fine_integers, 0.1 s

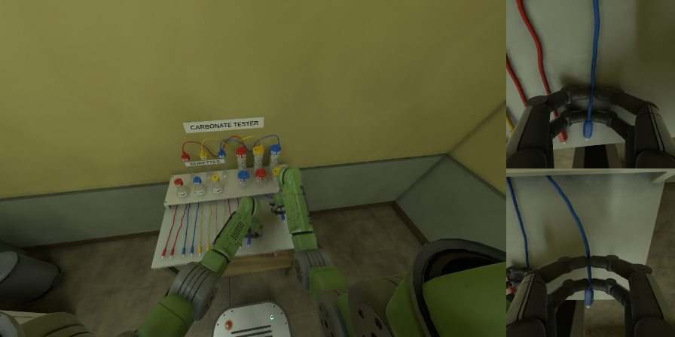R 516 -207 79, 0 0 -100, 0 -100 0, 0, tips 18 -10 132, 18 5 132, -18 6 132, -18 -10 132. L 454 -42 -3, 1 0 -100, -16 -99 0, 2, tips 18 11 131, 18 -7 131, -18 -11 131, -18 8 131. Base. Camera 112 -12 831, 68 -9 -73, -13 -99 0
51619,-20715,7919,-31370,-63,4,0,1841,-989,13193,1842,549,13214,-1842,616,13168,-1842,-969,13172,45398,-4199,-255,31279,-2580,83,219,1810,1092,13073,1842,-727,13072,-1842,-1127,13057,-1842,777,13063,0,0,0

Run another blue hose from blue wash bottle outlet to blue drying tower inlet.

51637,-20714,7921,-31371,-59,10,0,1887,-259,12705,1842,-618,12510,-1842,-477,12486,-1842,231,12496,45350,-4130,477,31311,-2535,28,0,1810,653,13078,1842,-190,13077,-1842,-628,13061,-1842,230,13067,-3,7,3
